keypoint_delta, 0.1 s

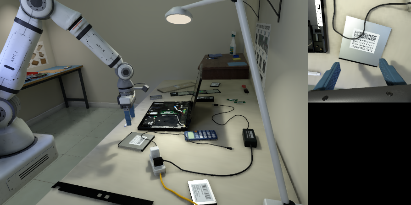R -142 388 850, 0 100 0, -9 0 -100, 75. Base. Camera 505, -3 35 94, 100 9 0

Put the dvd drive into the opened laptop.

R502506499503500499496500499
